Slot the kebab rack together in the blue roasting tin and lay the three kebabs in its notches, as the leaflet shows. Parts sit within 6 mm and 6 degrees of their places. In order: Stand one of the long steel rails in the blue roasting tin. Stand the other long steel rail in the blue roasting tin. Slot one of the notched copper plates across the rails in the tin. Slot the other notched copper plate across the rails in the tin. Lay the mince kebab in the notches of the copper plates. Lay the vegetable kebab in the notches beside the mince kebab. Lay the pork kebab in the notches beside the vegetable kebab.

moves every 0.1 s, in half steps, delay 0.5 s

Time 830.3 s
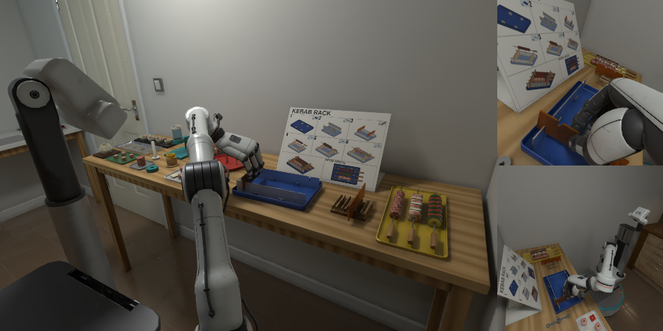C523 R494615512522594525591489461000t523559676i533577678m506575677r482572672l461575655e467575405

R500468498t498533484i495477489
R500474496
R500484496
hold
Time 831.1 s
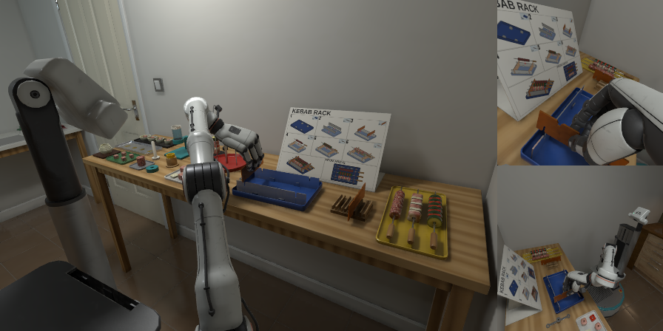C523 R494607512522594525591489461000t523558676i533577678m506575677r482572672l461575655e467577407

R502496496
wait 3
R502498496498502502500
R504502496496504504500
R504506498494506506500
R502510498494506506500
R502510498t497533485i495476489r501495498
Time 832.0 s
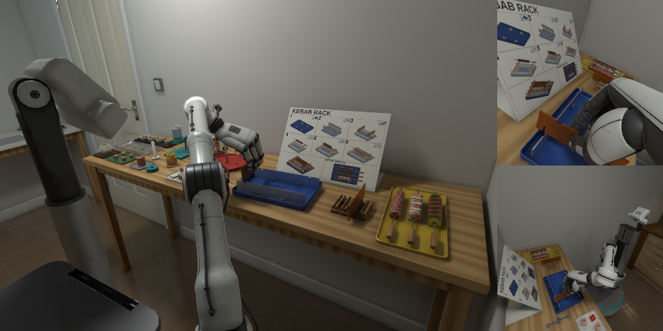C523 R494606512522594525591489461000t523558676i533577678m506575677r482572672l461575655e467577407

R500508496
R500506496
R500508496
R502508498
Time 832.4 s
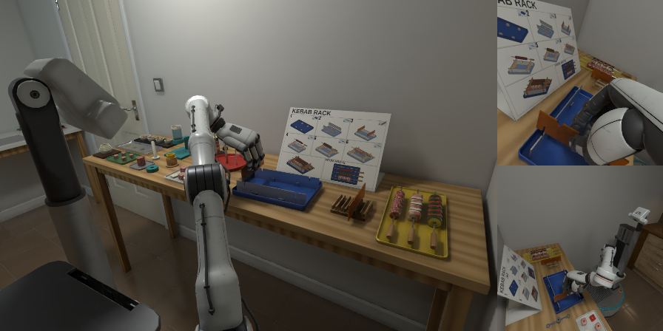C523 R494607512520596522590491458000t523558676i533577678m506575677r482572672l461575655e467580410

R500508498
R500508496
R500508496t497535484i492477489r501493497
R500508496
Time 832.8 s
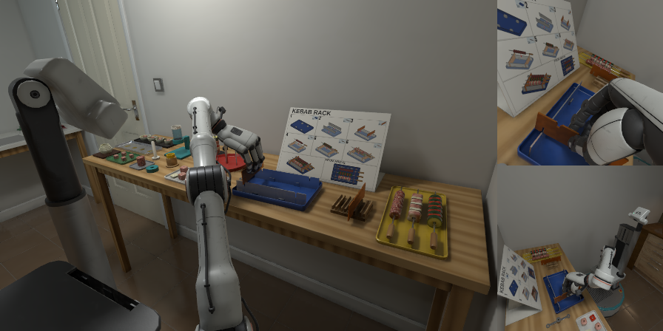C523 R494610512519596520590491457000t523557676i536575677m506575677r482573673l461575655e467581411

R500508498
R500506498
R502512498
R500496498t498537483i489477488m501494497r502492496
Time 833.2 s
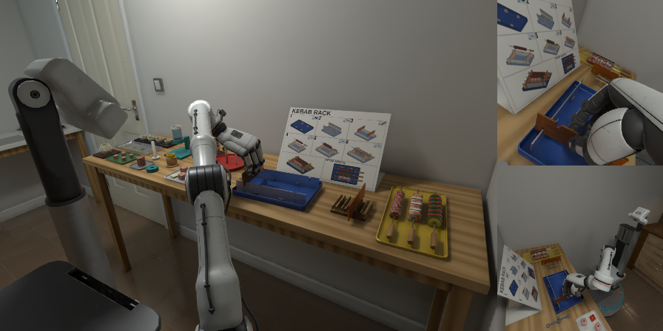C523 R494613512519596520590491457000t523557676i536575677m506575677r482573673l461575655e467580410

R500496498
hold
Rt503536483i497478489r501494497
hold
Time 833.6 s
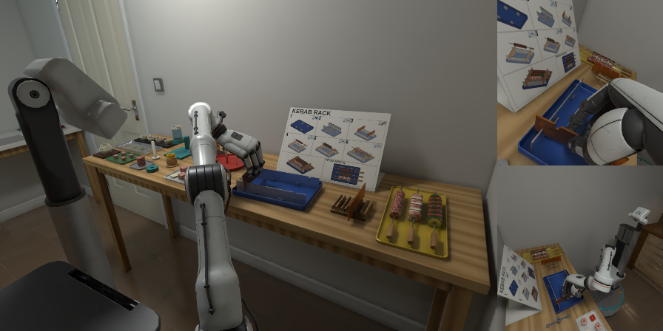C523 R494614512519596520590491457000t523556676i539573677m506574677r482573673l461575655e467580409

hold
R500480496t504536483i496477489r500495497
R502466496
R500460496i499479490
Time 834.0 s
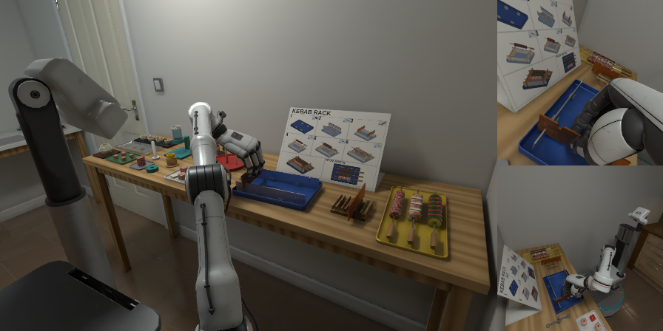C523 R494614512519596520590491457000t519557676i530575677m506575677r483573672l461575655e467580410

R502466498t506536484i505481492r500497498
R502478498
Ri503479491
Rt502536483i498478489
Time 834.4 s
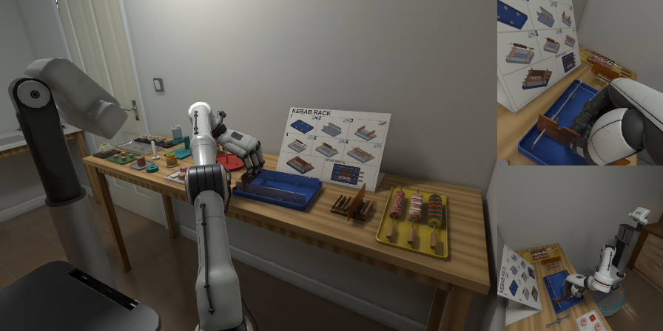C523 R494613512519596520590491457000t519557676i529575677m506575677r483573672l461575655e467580410

hold
R500498496500502500500
R500500496500502502500i502478491r501498499
R500506498502502506500
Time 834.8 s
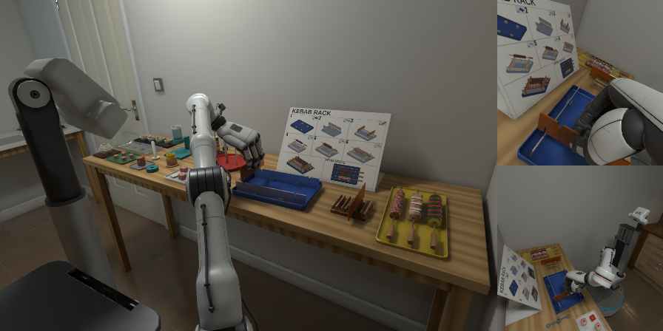C523 R494606512519596520590492458000t522557676i530576677m507575677r483572671l461575655e467583412

R502506498504504506500
R502506496i497477489
R502508496
R502508498500500502500
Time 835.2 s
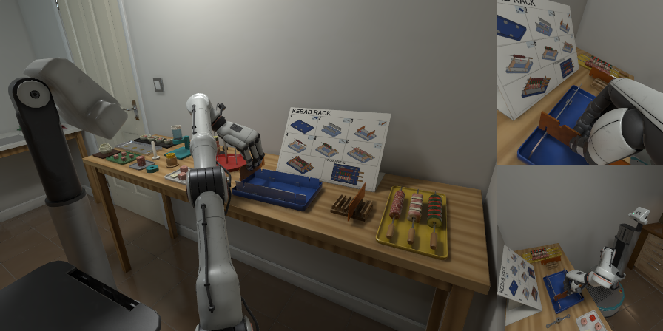C523 R494607512519596520590491457000t520558676i525576677m506574677r483572670l461575655e467583413

R502510498i488478488
R502512498
R502494498
Rt505538483i493478489
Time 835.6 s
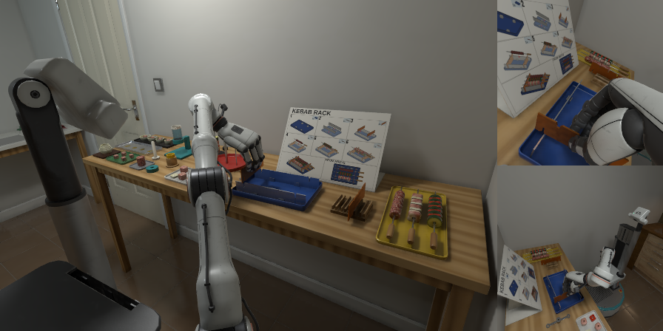C523 R494609512516596521589495455000t522557676i535575677m507575677r483574671l461575655e468583413

hold
R500498496
Rt508537483i500480491
Ri502481492r500497499
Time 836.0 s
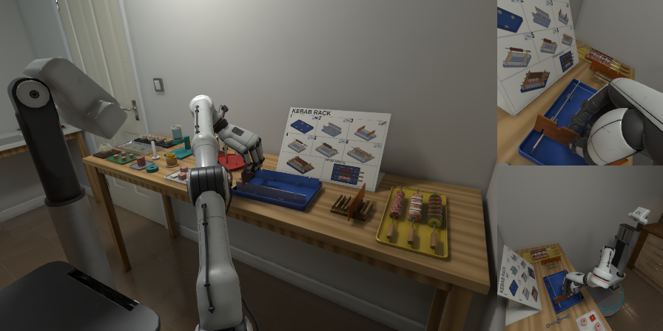C523 R494611512515597521589496455000t520556676i535574677m506575677r483574672l461576655e468582412

R502498496502502500500
R504498494502504502500
R506500494500504504500i497478490r501496498
R506504496496504506500
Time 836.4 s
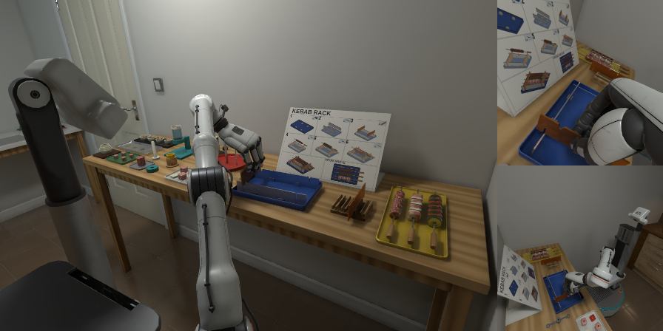C523 R494610512515597521589496455000t518557676i527575676m506575677r483574671l461576655e468583412

R504506500492502504500
R502508502494500504500t507536483i501479490m500493497r500498499
R502508500496500504500
R502506498
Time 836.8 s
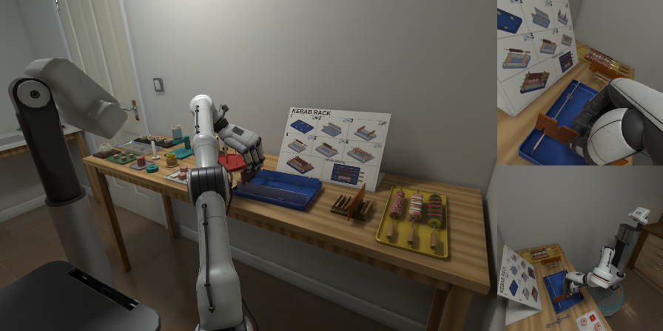C523 R494610512515597521589497454000t521557676i532575677m507575677r483574672l461576655e468582412

R502504498
hold
hold
hold
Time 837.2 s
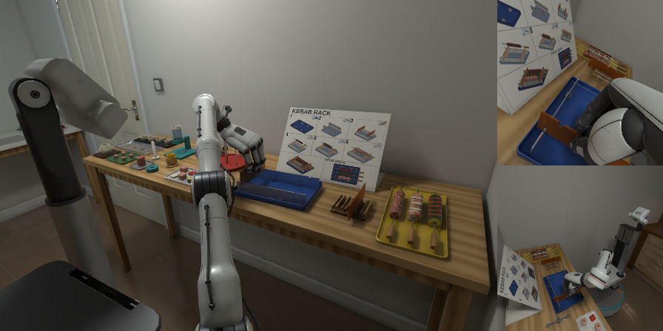C523 R495611513512598518588498453000t521557676i527576677m506575677r483573671l461576655e469587417

R500498498500500498500
R500498498500498496500
R500500498500496496500
R500498496500496498500
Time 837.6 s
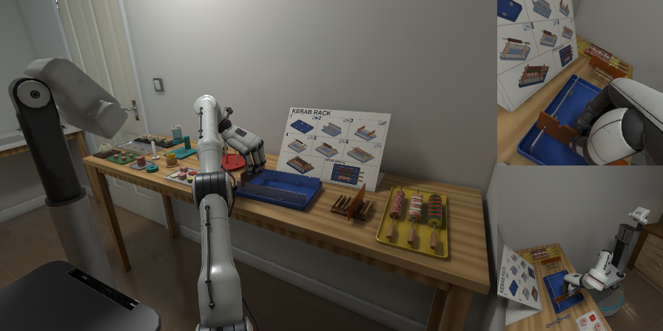C523 R495613513511598517588498452000t521558676i528576677m506575677r483573671l461576655e469588418

R500498496500496498500
R498498498500496496500
R498498498500496496500
hold
hold
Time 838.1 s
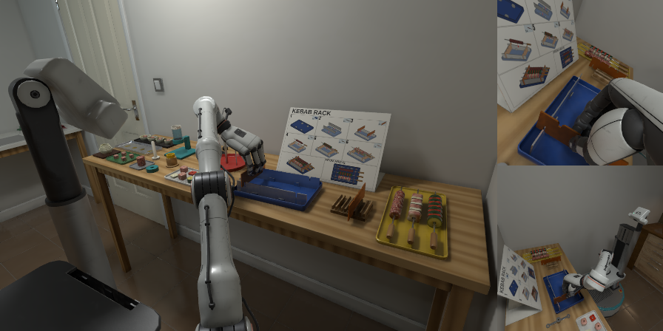C523 R495613513513598516589496454000t521558676i528576677m506575677r483573671l461576655e468587417

hold
R502502496
R502506496500498500500
R500508496i500478490r500499500
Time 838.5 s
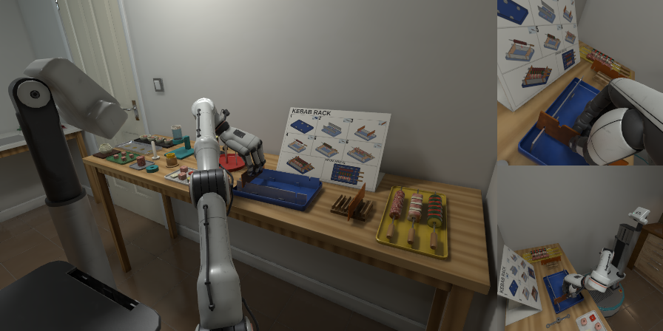C523 R495614513515598516590494456000t521558676i528576677m506575677r483573671l461576655e468585415

R500508496
R500508496
R500508498t503536483i495477489r500498499
R500508500
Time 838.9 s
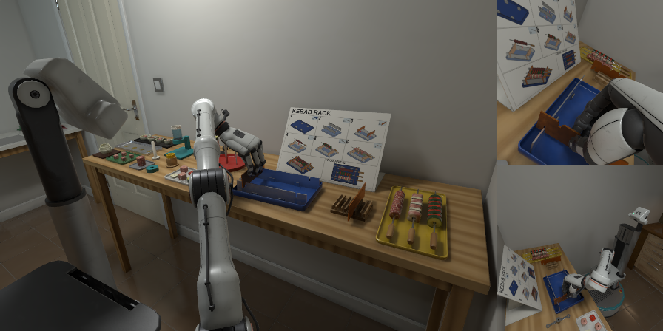C523 R495614513515598516590494456000t521558676i528576677m506575677r483573671l461576655e468585414

R500496498i491476488
hold
hold
Ri497476489m500492496
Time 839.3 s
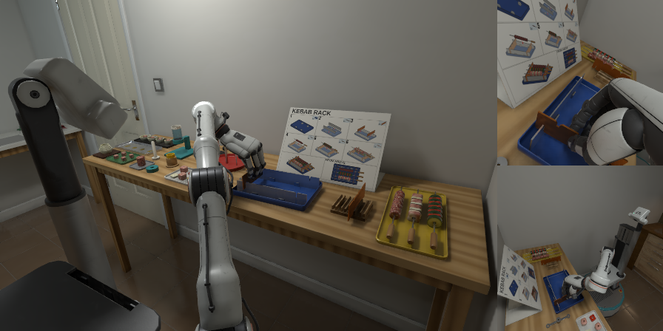C523 R495617512515598516590493457000t524557676i534575677m506575677r483574671l461576655e468583413

hold
hold
hold
hold
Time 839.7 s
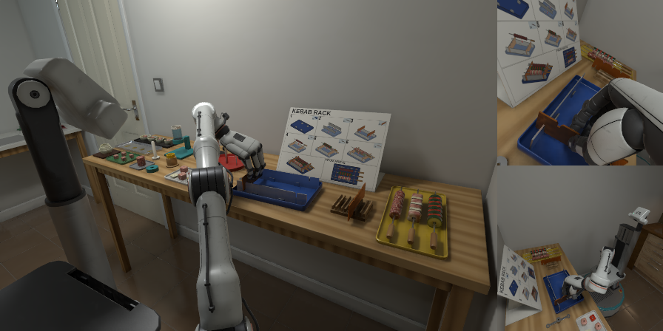C523 R494617512515598516590493457000t522558676i531576677m506575677r483574671l461576655e468583413

hold
hold
R500498498
R500504498502502500500
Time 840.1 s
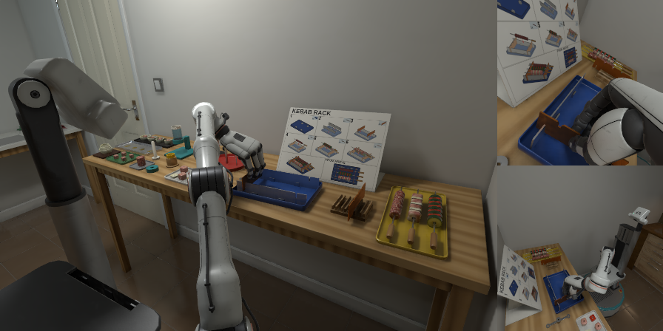C523 R494617513515598516590493457000t522558676i530576677m505575677r483574671l461576655e468583413

R500508496
R500508496502500500500
R500508496
R500504496502500502500
R500504496502500502500
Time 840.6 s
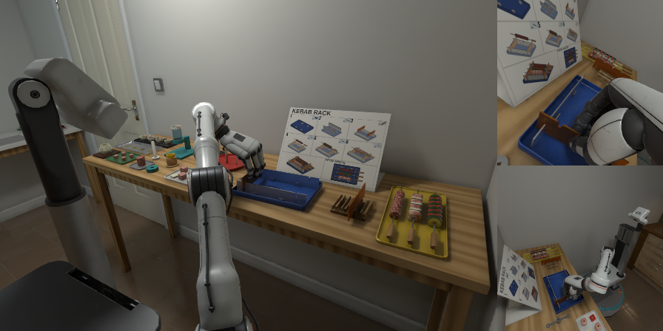C523 R494617513515598516590493457000t522558676i530576677m505575677r483574671l461576655e468583413

hold
hold
hold
R500496498500500500500
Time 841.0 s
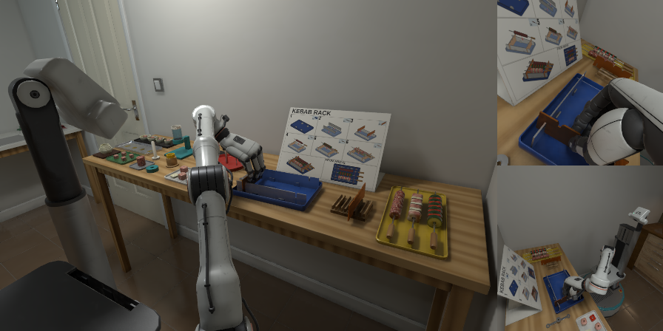C523 R494619512515597518590494457000t522558676i530576677m505575677r483574671l461576655e468581411

hold
hold
hold
R502498496t503522491i499486494m501495497r500499500
Rt500504499i500498499m500499500r500499500
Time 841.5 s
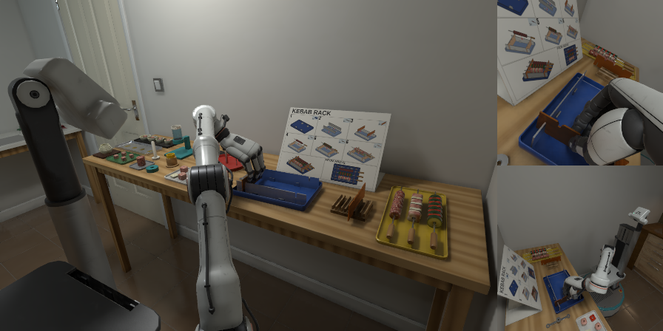C523 R494619512515597519590495457000t522558676i530576677m505575677r483574671l461576655e468580410

Rt500499500i500501500m500501500r500501500l500501500
Rt500499500i500501500m500501500r500502500l500502500
Rt500499500i500502500m500502500r500503500l500503500
Rt500498500i500502500m500503500r500503500l500503500
Ri500503500m500503500r500503500l500503500
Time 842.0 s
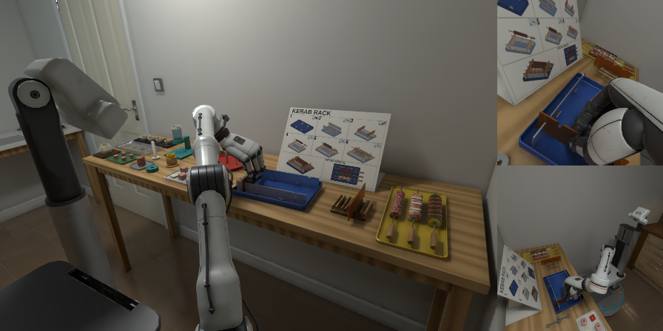C523 R494619512515597518590495457000t522557676i530576677m506575677r483574671l461576655e468580410

Ri500501500
R500498498t500498500i500501500m500503500r500503500l500506500
Rr500503501
R500494498r500503501
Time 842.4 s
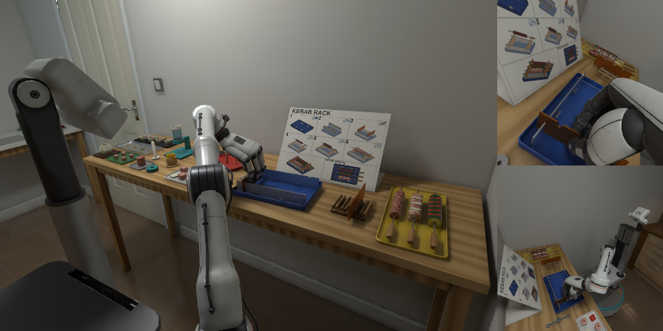C523 R494619512515597518590495457001t521555676i530578678m506577678r482576672l461577655e468580410

R502482498i500501500
R506464494
R518442486
R538434474
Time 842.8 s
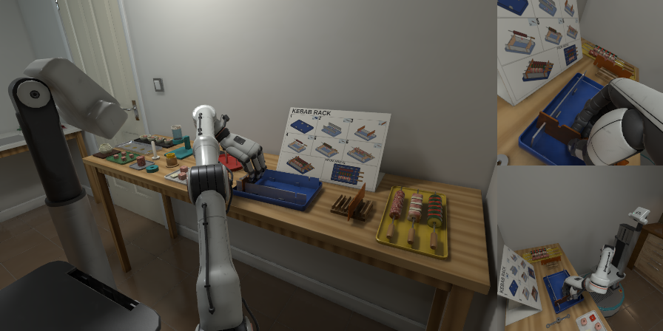C523 R494619512515597518590495457006t521553676i530581678m506580678r482579672l461582655e468580410

R564452458500502500500
R584474445502502498500
R592488437
R588494435502502498500
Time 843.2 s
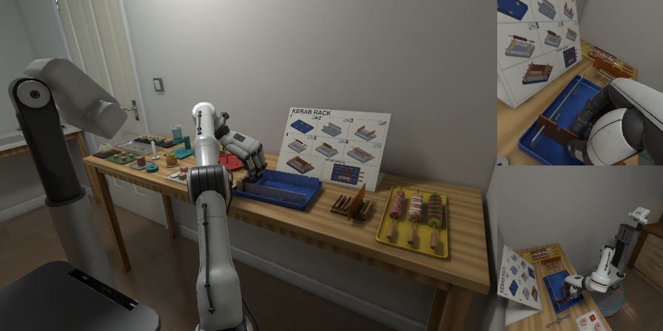C523 R495617512515597518590495457008t521552676i530581678m506582678r482582672l461585655e468581411

R588496437504504496500
R588496439504504496500
R592496435502504496500
R592496435502504496500
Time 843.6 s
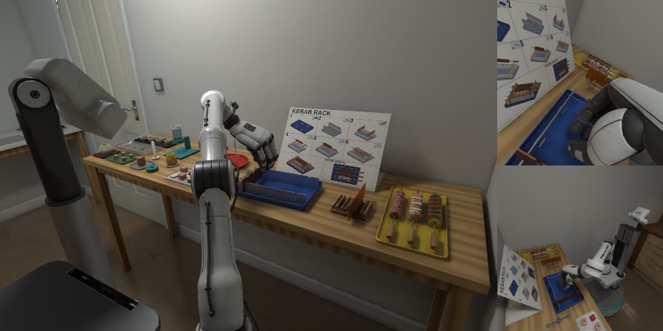C523 R508606504515597519590494456009t521552676i530582678m506582678r482582672l461585655e474573403

R590496437504504496500
R590496437504504496500
R590496437502504496500
R590496439502504496500
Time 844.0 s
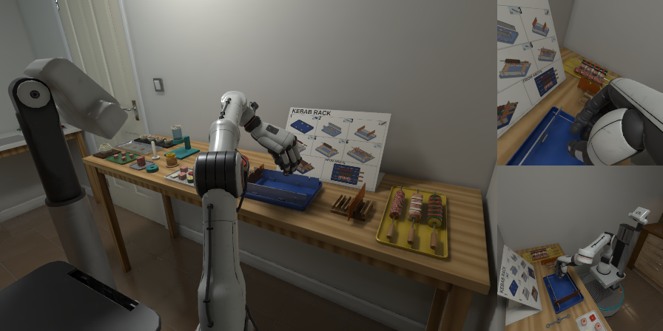C523 R527605491517596521589494454009t521552676i530582678m506582678r482582672l461585655e480563387

R590496437502504496500
R590498437502504496500
R586506439
R572514452502502498500
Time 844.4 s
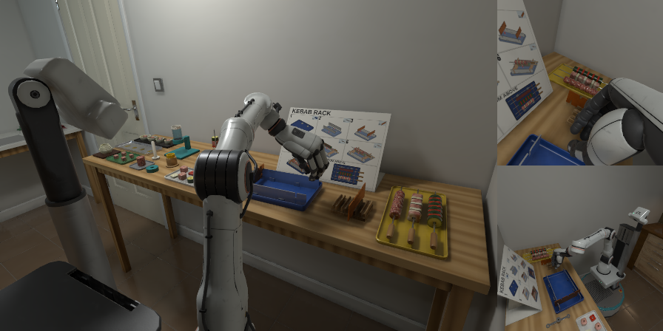C523 R545604479519595523588494452009t521552676i530582678m506582678r482582672l461585655e483558374

R550524466
R524524482
R508514494
hold
